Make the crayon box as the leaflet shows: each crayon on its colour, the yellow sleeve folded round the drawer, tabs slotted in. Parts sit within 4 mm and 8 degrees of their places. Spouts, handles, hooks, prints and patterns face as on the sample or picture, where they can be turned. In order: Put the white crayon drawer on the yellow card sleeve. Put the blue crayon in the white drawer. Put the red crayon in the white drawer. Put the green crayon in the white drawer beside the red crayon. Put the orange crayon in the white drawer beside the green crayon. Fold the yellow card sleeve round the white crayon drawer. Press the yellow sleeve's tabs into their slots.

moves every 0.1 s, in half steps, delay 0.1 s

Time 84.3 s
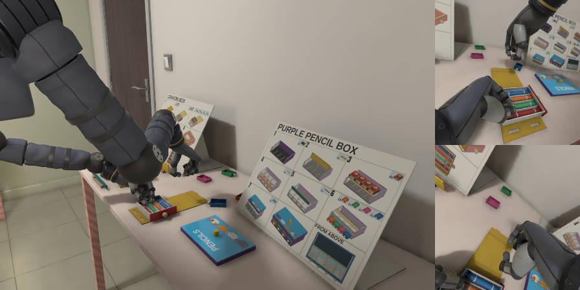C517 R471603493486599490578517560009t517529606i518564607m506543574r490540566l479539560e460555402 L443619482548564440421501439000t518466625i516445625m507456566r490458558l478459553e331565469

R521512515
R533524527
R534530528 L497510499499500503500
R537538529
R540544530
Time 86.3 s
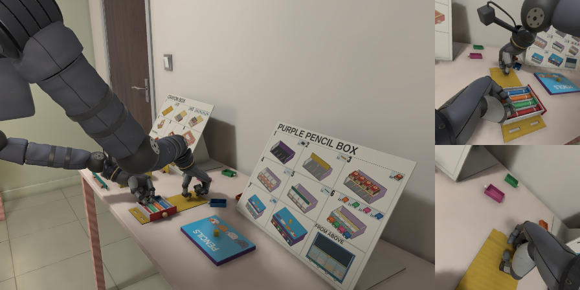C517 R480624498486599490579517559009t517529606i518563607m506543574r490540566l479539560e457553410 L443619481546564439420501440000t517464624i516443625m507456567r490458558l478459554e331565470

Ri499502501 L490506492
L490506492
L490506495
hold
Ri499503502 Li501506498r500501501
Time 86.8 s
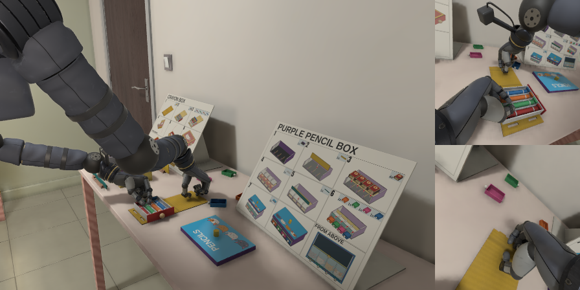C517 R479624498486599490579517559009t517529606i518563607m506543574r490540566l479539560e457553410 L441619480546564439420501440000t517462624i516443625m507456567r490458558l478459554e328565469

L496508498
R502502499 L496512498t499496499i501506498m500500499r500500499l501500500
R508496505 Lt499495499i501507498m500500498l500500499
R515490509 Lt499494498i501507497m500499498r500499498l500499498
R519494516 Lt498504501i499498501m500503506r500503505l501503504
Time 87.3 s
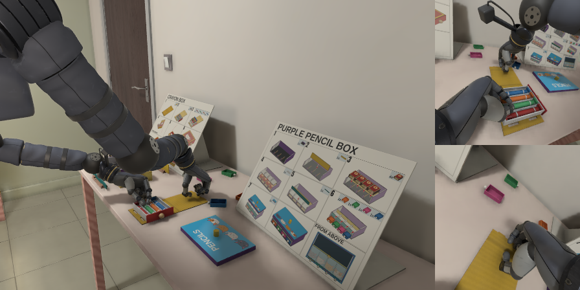C517 R480624499486598490579517559010t517529606i517566609m506543574r490540566l479539560e457553411 L441619480546564439420501440000t517460623i517445625m507456565r490458558l478459553e328565468

R519502516i500499499 Lt497504501i499497501m500501509r500501504l501502507
R512512509 Lt497505501r500501507
R505516504 Lt497504501i499496501
Ri500499500 Lt496504501r500500502
R500504500 Lt496505501r500500501
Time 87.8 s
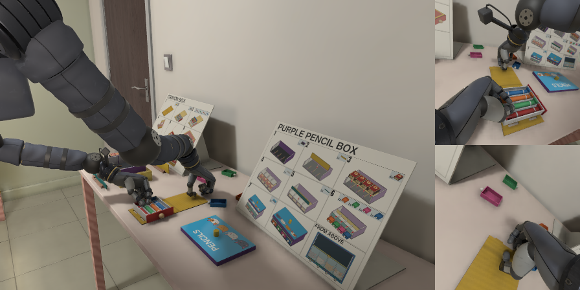C517 R483625501486598490579518559010t517529606i518565607m506543574r490540566l479539560e457550415 L441619480546564439420501440000t517462624i517445625m507457574r490460565l479461559e328565468

Lt495505501i498496501
Li498495501
Lt494506502
hold
Lt494507502i498494502
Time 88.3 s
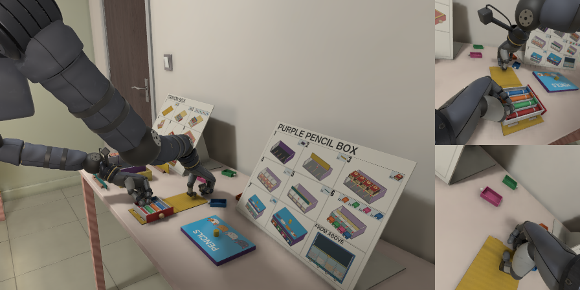C517 R484625501486599490579517559009t517529606i518564608m506543574r490540566l479539560e457550415 L441619480546564439420501440000t517461624i516444625m507457574r490460566l479461560e328565468

hold
Lt493508501
Lt493509501
Li498494501
Lt492510502i498493501
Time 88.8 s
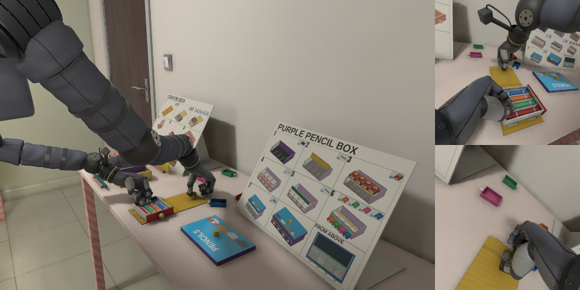C517 R484625501486599490579517559009t517529606i518564608m506543574r490540566l479539560e457550415 L441619480546564439420501440000t516461624i516444626m507456574r490460566l479461560e328565469

hold
Ri500501501
Lt492511501i498493501
hold
Li498492501
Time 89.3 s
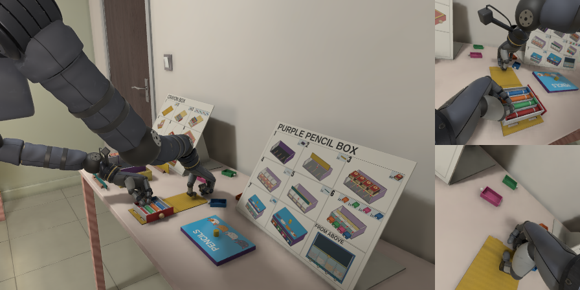C517 R484625501486599490579517559009t517529606i518564608m506543574r490540566l479539560e457550415 L441619480546564439420501440000t516461624i516444625m507456574r490460566l479461560e328565469

Lt492511501i498492502
L496512498t491512501
hold
Lt491512502
Li498491502
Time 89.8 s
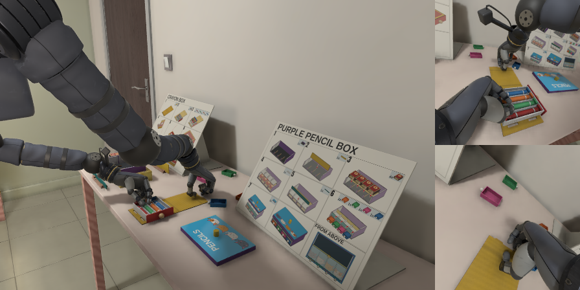C517 R484625501486599490579517559009t517529606i518564608m506543574r490540566l479539560e457550415 L441619480547564439420501440000t515463623i516444625m507456574r490460566l479461560e328565468

hold
Ri499501501
Lt492513502
Li498491502
hold
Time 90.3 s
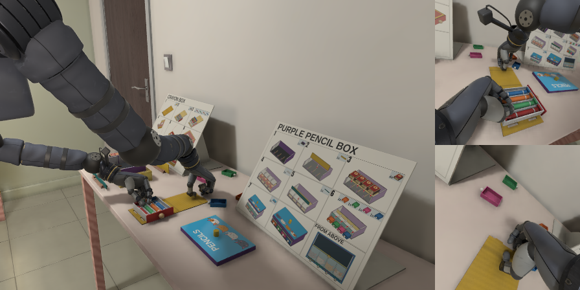C517 R483625501486599490579517559009t517529606i518564608m506543574r490540566l479539560e457550415 L441619480546564439420501440000t515462624i516444625m507456574r490460566l479461560e328565469

Lt491513502
Lt491514502i498490502
hold
hold
hold
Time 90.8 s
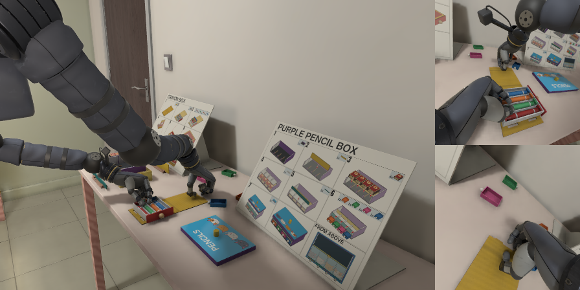C517 R483625501486599490579517559009t517529606i518564608m506543574r490540566l479539560e457550415 L441619480547564439420501440000t515463624i516443625m507456574r490460566l479461560e329565469

hold
Lt492514502
hold
hold
hold
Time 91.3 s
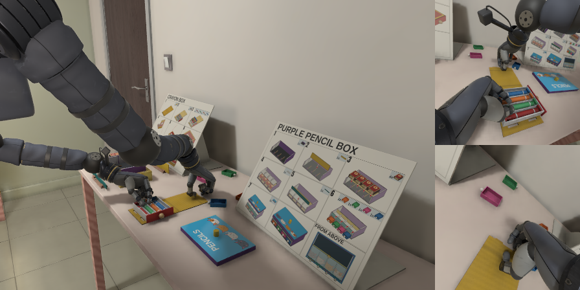C517 R483625501486599490579517559009t517529606i518564608m506543574r490540566l479539560e457550415 L441619480547564439420501440000t515463624i516443625m507456574r490460566l479461560e329565469

Li497489502
hold
hold
hold
hold
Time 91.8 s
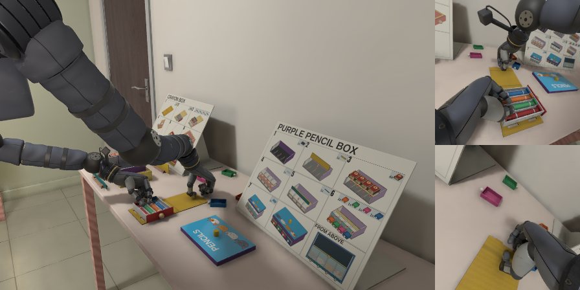C517 R483625501486599490579517559009t517529606i518564608m506543574r490540566l479539560e457550415 L441619480547564439420501440000t515463624i516443625m507456574r490460566l479461560e329565469

Lt493515501
hold
hold
Lt493514502
hold
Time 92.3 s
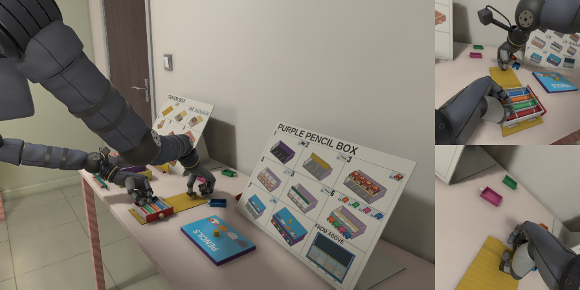C517 R483625501486599490579517559009t517529606i518564608m506543574r490540566l479539560e457550415 L441619480547564439420501440000t515464624i516443625m507456574r490460566l479461560e329565469

Li497488502
Lt493513502
hold
hold
hold
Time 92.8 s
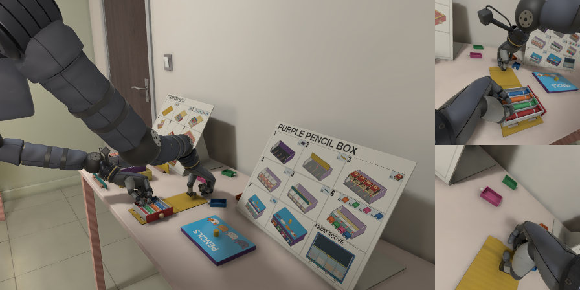C517 R483625501486599490579517559009t517529606i518564608m506543574r490540566l479539560e457550415 L441619480547564439420501440000t515463624i516443625m507456574r490460566l479461560e328565469

hold
Ri499502501 Lt493512503
R499506498 Lt494512503
R495506496 Lt494512502
R492506495
R491506494
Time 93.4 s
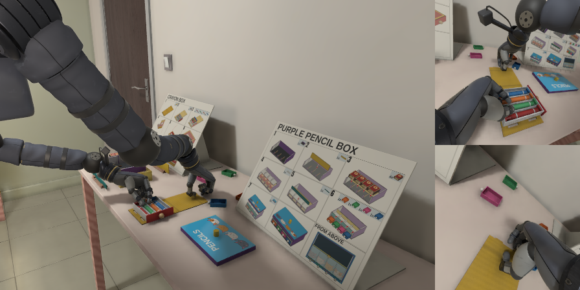C517 R483625501486599490579517559010t517529606i517566608m506543574r490540566l479539560e457551415 L441618480547564439420501440000t515463625i516443625m507456574r490460566l479461560e328565469

R490506492i500499500 Li497488503
R492506491
R494506494
Ri500499500
R498506497i500498500
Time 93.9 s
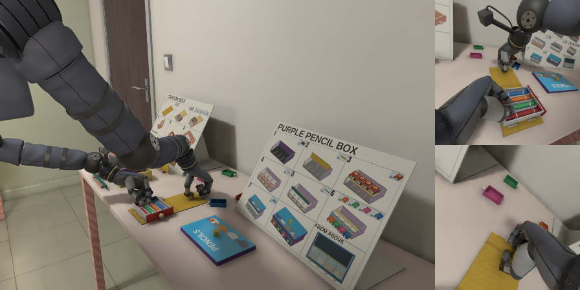C517 R481625500486599490579517559010t517529606i517566608m506543574r490540566l479539560e457552413 L441618480547564439420501440000t515463624i516444626m507456574r490460566l479461560e328565469

Li497487501
Ri500497500
R501502502500500500500 L501500502500500500500
Ri500497499
Ri500497499 L500504500t496511501
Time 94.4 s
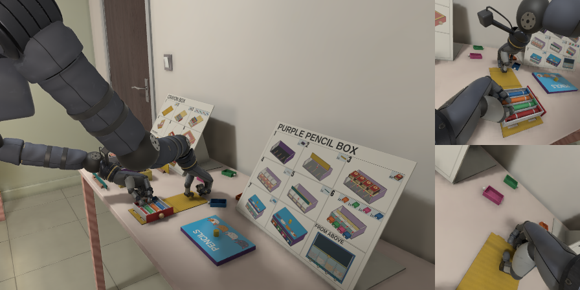C517 R481625500486599490579517559010t517529606i517566608m506543574r490540566l479539560e457552413 L441618480547564439420501440001t514464625i516442626m507456574r490460566l479461560e328565469

Lt498505500i498492501
Lt499503500
Lt500502500i498494501
R499502498 L493516497499500503500t501501501
R498504497498500501500 L490524495499500506500t501500501i499496501
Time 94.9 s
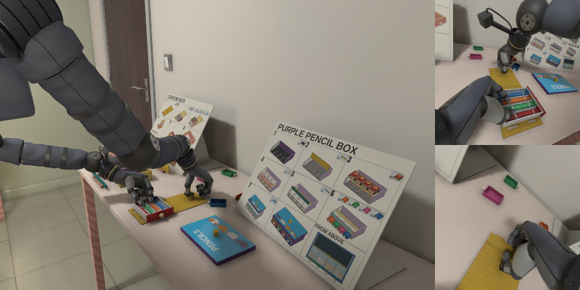C517 R482625500486599490579517559010t517529606i517565608m506543574r490540566l479539560e457552413 L441618480547563439420502440006t512469625i515439626m507456574r490460566l479461560e328565469

R497504495 L489528493t501498500i499496501
R494506494i500497498 Lt500499500i498495501
R494506494i501496498 L495520496500502504500t498502500i498494502
Ri501495498 L495518496t497502500i498493502
Ri501494498
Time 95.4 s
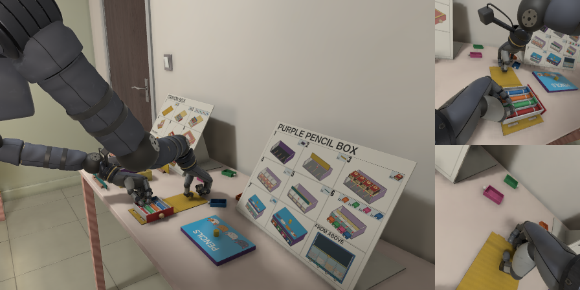C517 R481625500486599490579517559011t517529606i517567608m506543574r490540566l479539560e457552412 L440619480546564438420501440000t517464625i516443625m507456574r490460566l479461560e328565468

Ri501493498
Lt496501500i497492501
Ri501492497
R495506496
R494506494i501492497 L495520496t496501500
R494504494i501491497 L495522496
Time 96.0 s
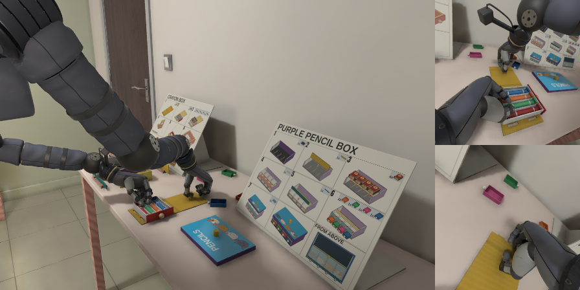C517 R481625500486599490579517559011t517529606i517567608m506543574r490540566l479539560e457552412 L441619480546564438420501441000t516464624i516443625m507456574r490460566l479461560e328565469

hold
R496502498 Lt495500500i497492502
R496498498i501490496
R496494498i502489496
R494490499
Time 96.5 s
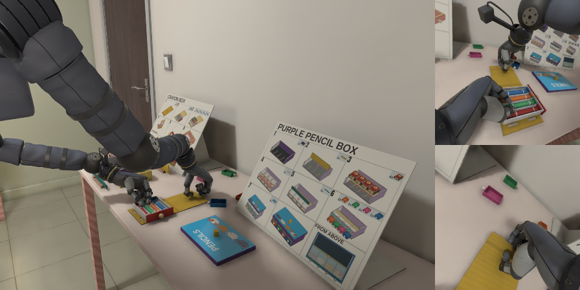C517 R481624499486599490579517559011t517529606i517566608m506543574r490540566l479539560e457552412 L441619480546564438419501441000t516464625i516443625m507456574r490460566l479461560e328565469

R493492497
R493498497 Lt494500500
Ri501490495 Li497491502
Lt494499499
Ri502490495
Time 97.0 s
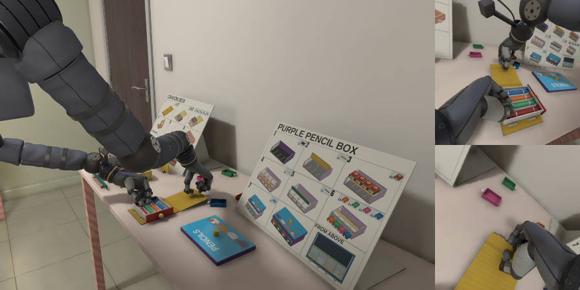C517 R481621499487599490579517559010t517529606i517565608m506543574r490540566l479539560e457553411 L440619480546564438419501441000t516464625i516443626m507456574r490460566l479461560e328565469

R493504497
R491494496
R487480494 Lt493499499
R482470490 L495522496500500504500
R480466487
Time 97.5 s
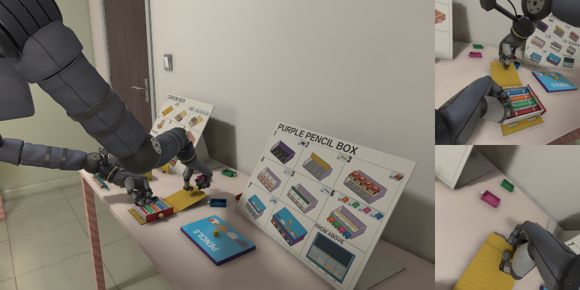C517 R481617499487599490579517559009t517529606i518565607m506543574r490540566l479539560e458553410 L441619480546564438420501441000t516464624i516444626m507456574r490460566l479461560e328565469

R476464484i501491497 Lt493498499i497490501
R472466482
R467468478i501492499 Li497490502
R464468476 Lt492498499
R461476475i500496501
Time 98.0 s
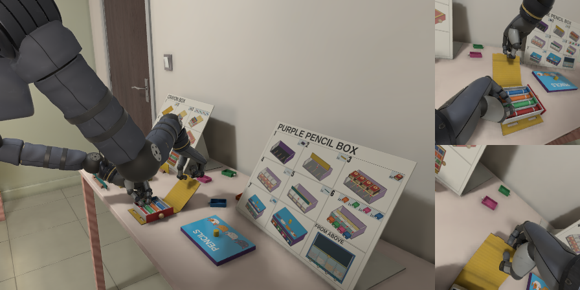C517 R476607495487599491579516559008t517529606i518561605m506543574r490540566l479539560e459555405 L440619479546564438420500440000t516463624i516443625m507456574r490460566l479461560e328565469

R464482476
R475480483i499505502
R483484487i499507502e504502488
R500500500
R522512517 Lt492500499
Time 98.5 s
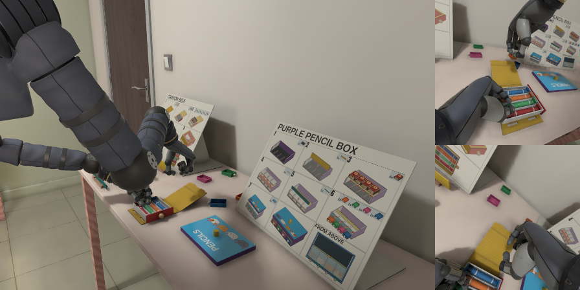C517 R467600489486599490579517559008t517529606i518562607m507543574r490540566l479539560e458558399 L440619479546564438420501440000t516463624i516442626m507456574r490460566l479461560e328565468

R538522531
R546530535i500501500
R546542535
R546550535 Lt491500499
R539554528 Li497491501
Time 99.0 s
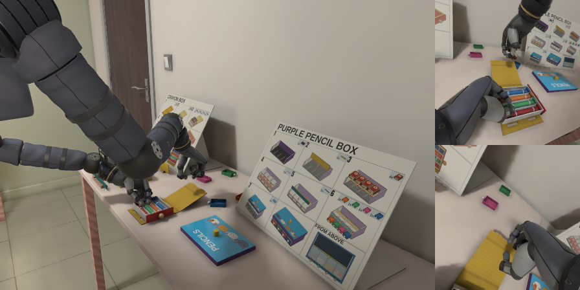C517 R478608497486598489579518559009t517529606i518564608m507543574r490540566l479539560e459554406 L440619479546564438420501440000t516463624i516443626m507456574r490460566l479461560e328565468

R530554521
R517536513
R506514506
Li497492502
hold
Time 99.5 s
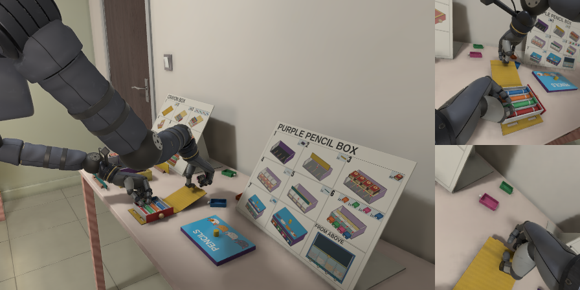C517 R482617501486598490579517559010t517529606i518565608m507543574r490540566l479539560e459551412 L440619479546564438420500440000t515463624i516442625m507456574r490460566l479461560e328565469

R503504501 Lt491500500
R496514498496500505500
R489524493494502509500
R488518491495502508500
R486506490 Li498493501
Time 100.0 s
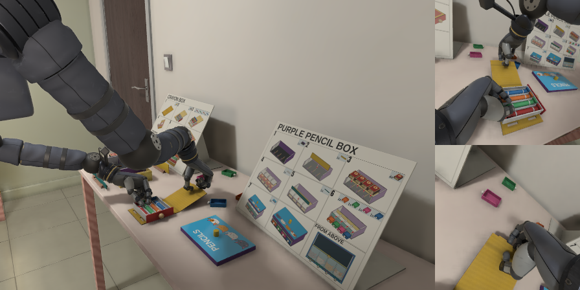C517 R481619499483598487579521558010t517529606i518565608m507543574r490540566l479539560e458551413 L440619479546564438420500440000t515463625i516442626m507456574r490460566l479461560e328565469

R485494488500500500500 Lt491501499
R484484489
R482472486501500497500
R478464483502500496500
R474462481504500495500i500497499
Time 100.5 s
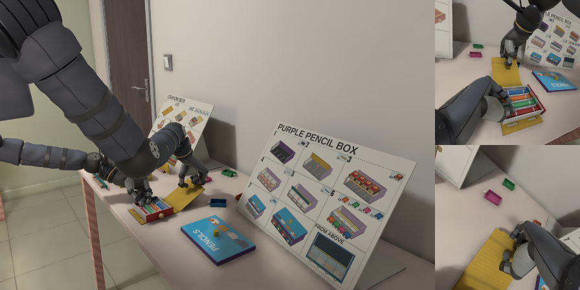C517 R476614496484598488579520558011t517529606i517567609m506544574r490540566l479539560e458554408 L440619479546564438420500441000t516463624i516443625m507456574r490460566l479461560e328565469

R469464477504500495500i500496499e502514466
R465468475503500493500i500495498m499500500
R463474474501500494500 Lt492501499i498493501
R460480470502500496500i501494498
R458486470502500496500m500501502
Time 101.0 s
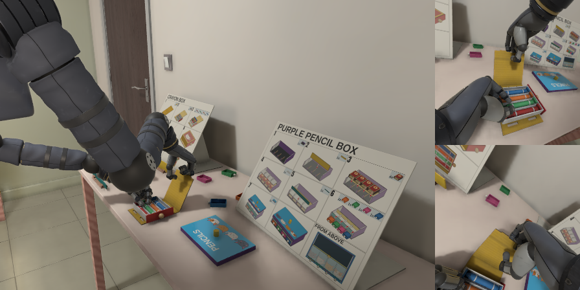C517 R468603490490599493580513559010t517529606i517566608m506543573r490540566l479539560e457558399 L440619479546564438420500441000t516463624i516442625m507456574r490460566l479461560e328565469

R463492474502500496500
R473496479i500496498 Li498494502
R486500490502498499500m500501502 Lt492501500
R496504498m500501502
R501504502498500501500i500497499
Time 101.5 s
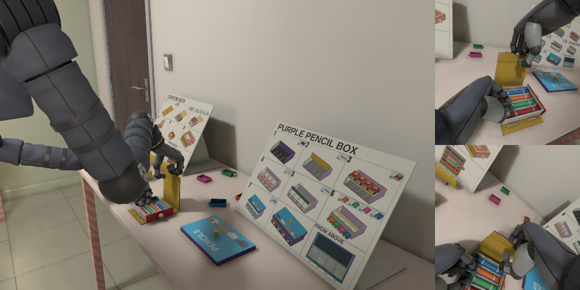C517 R460600484493600495580508559009t517529606i518564607m506543573r490540566l479539560e454561392 L440619479546564438420500440000t516464624i516443626m507456574r490460566l479461560e328565469

hold
Ri500498499m500501503
Rt500503501m500501502
R501504502502500499500t500504500i500499500m500500501
R501506502502500496500t500504500i500500501 Lt492502500
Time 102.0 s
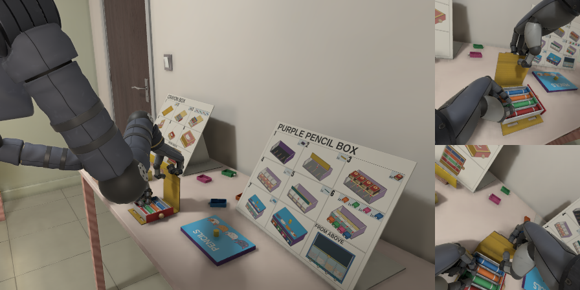C517 R460600484493600495580509559009t517530606i518564607m506544574r490540566l479539560e454561392 L440619479546564438420500440000t516463624i516443626m507456574r490460566l479461560e328565469

R502504503504500495500t500503500
R502504503506500494500t500502500
R502504503504500495500t500502500i500500499
R501504502502500496500t500502500
R501504502502500496500 Li498494501
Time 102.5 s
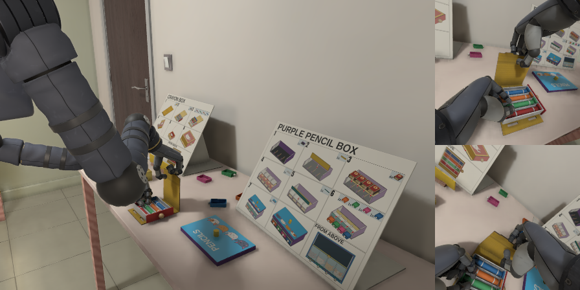C517 R461601484498600498581503559004t517534606i518564608m506543574r490540566l479539560e454562391 L440619479546564438420500440000t516463625i516443626m507456574r490460566l479461560e328565469

Rt501500500
Rt500499499i500497499m500500499
R504504502500500500500t501502498i501494498m500500497r500500498l500500498
Rt501506496i502491496m500500497r500500497l500500497
Rm500500497r500500497
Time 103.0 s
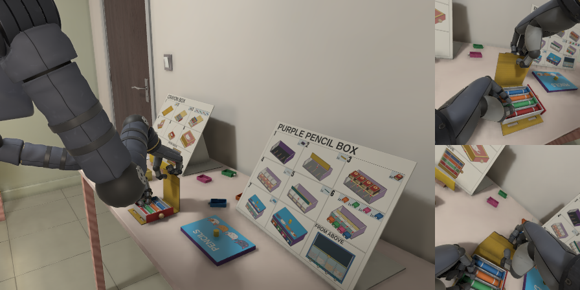C517 R461601484500600500581500559001t518536605i518561607m506543572r490540565l479539559e454562390 L440619479546564438420500440000t516463625i516443626m507456574r490460566l479461560e328565469

R502502503t500506498i501494498m500500497r500500497l501500497
Ri500496499m500500497r500500497
Ri500496499m500500497r500500497l501501498
R503502505t501504498i501495498m500500497r500500497l500500498 Lt493502500
Rt501505498i501494498m500500497l500500498
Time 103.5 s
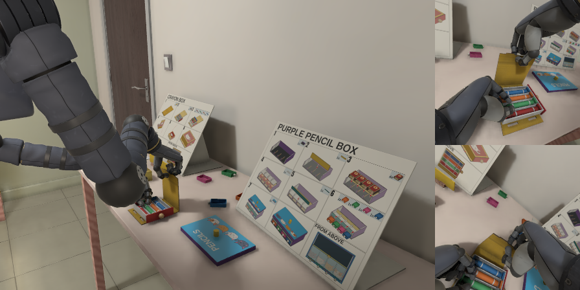C517 R461601484500600500581500559000t518541603i519557605m506543568r490540561l480539555e454562390 L440619479546564438420500441000t516463625i516443626m507456574r490460566l479461560e328565469

Rm500500497r500501497l500500498
Ri501493498m500501498l500501498 Li498494501
Rt500506497i501493497 Lt493503500
R498498501502498499500m500501499r499501499l500501499
R493486497501496497500t501507497m500501499l500501499
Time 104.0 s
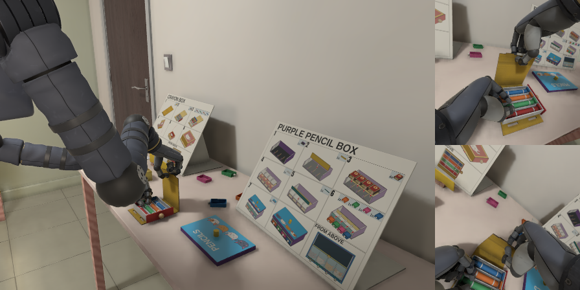C517 R461601485500600500581500559000t518541604i519556606m506544564r491541557l479540552e454562390 L440619479546564438420500441000t516463625i516443626m507456574r490460566l479461560e328565469

R484478489505496492500e503502486 Li498494501
R472482482513498483500i502492496r500502499e495508470
R465492475520500476500e485512457
R461498472521500473500
R460502470519500474500t501508496i501492495l500501500
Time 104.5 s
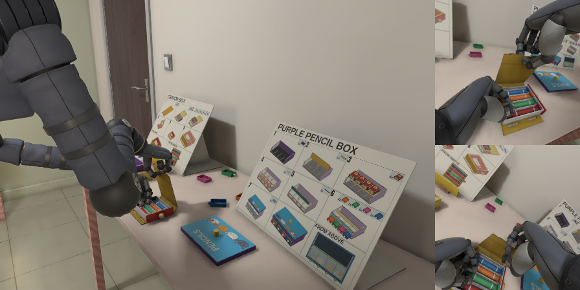C517 R455597480514598511578482560000t518541605i520556607m506545563r490543556l478541551e452564384 L440619480546564438420500441000t516464625i516443625m507456574r490460566l479461560e328565469

R461508472519500474500
R461512472521500473500
R461518472520500476500
R465518475517500478500
R471518480514500482500e486502485
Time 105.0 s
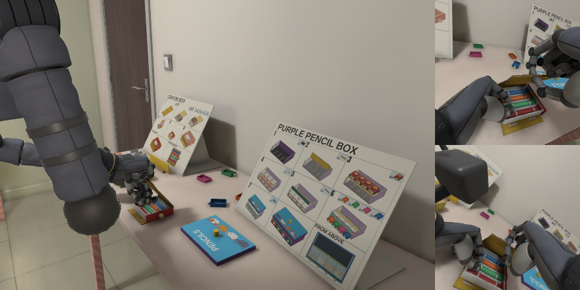C517 R446599473536589527571455554000t519542606i520556608m506545563r490543556l478542551e446566373 L440619480546564438420500441000t516464625i516443625m507456574r490460566l479461560e328565469

R477516486510500486500
R489508493 Lt491502499
R496504498 L496520498t491501499
Ri500489494
R499502498
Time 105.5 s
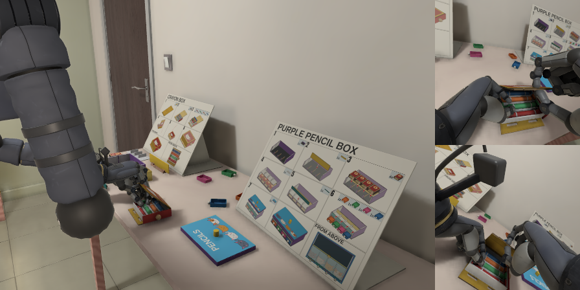C517 R442601471545582534566443550000t519542606i520557608m506545563r490543556l478542551e443567371 L440619479546563438420500440000t517464624i516443625m507456574r490460566l479461560e328565468

R503502501498506501500 L496518498t491509500i497486501
R508504505498518501500 L496514498t491510500i497484501
R506506506498522501500 L496506498t491511500i497483500
R504506502498514501500 L497494499t491513501i496483501
L491484501501506502500t491515502i496483502
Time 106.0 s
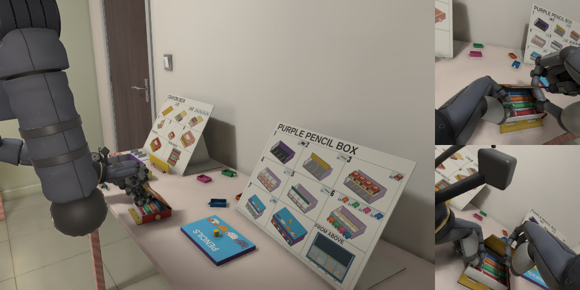C517 R442601471548582530570443543000t518542606i519556608m506545563r490543556l478542551e439568374 L440619479546564438420500440000t516464623i516440624m507456574r490460566l479461560e328565468

L482478502501516502500t494513502
R499508498501500497500 L474474511500520500500i499501501
R491518494505500492500 L469474533500512500500t504497500i501509499
R485528491507500489500 L476472548500504500500t507493500i502511499
R482534490508500486500 L494466551t506493499
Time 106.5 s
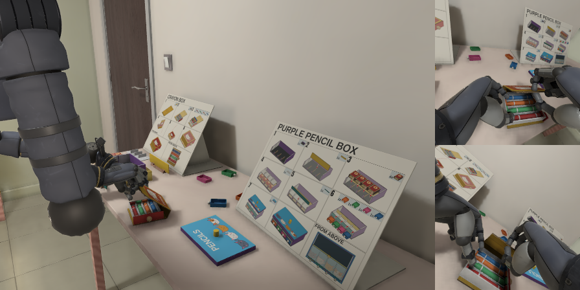C517 R442603471551581530570441541000t518541606i519556608m506545563r490543556l478542551e437568375 L434613483538565434414499449021t509478625i514428626m507457574r490460566l479461560e324562474

R485534491506500487500 L511466540
R490532492505500490500 L520474525
R493524493505500492500 L523484507t501499500
R495512496 L523492488
L524500474
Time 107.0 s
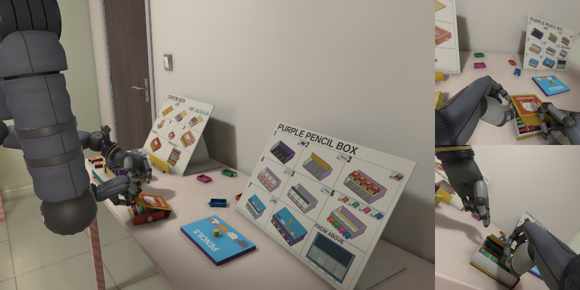C517 R438610469560572535562431537000t518540606i519556608m506545563r490543556l478542551e433568376 L437605491538565434414499449010t515471624i516435625m507457574r490460566l479461560e326560480

R500502500 L527504467
L527508467
Rt501510494i502491495 L521514473
L513518480
L509520488
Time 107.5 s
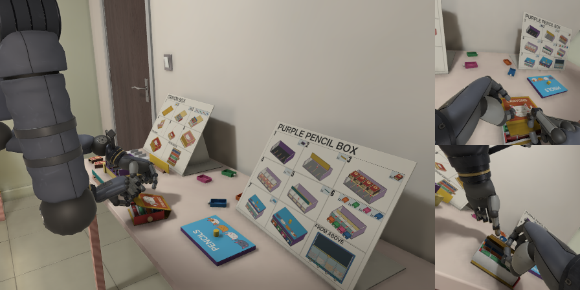C517 R438611468560572535562431537000t519540607i519556608m506545563r490543556l478542551e433568376 L443607483538565434414499449010t515471624i516435625m507457574r490460566l479461560e330562477

L506516494
R501502502500500500500
L500502500
hold
R500500500 Lt499501500
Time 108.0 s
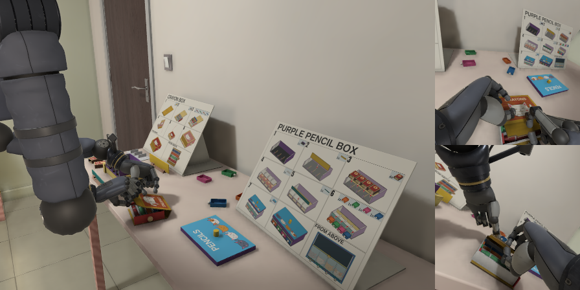C517 R438611468560572535562430537000t519540607i519556608m506545563r490543556l478542551e433568376 L445610482538564434414499449009t516470624i516435625m507457574r490460566l479461560e332563476

L494498506
L486490518499500498500
L473490533496500498500
L461496543496500498500
R501498502499500503500 L452508532493498497500
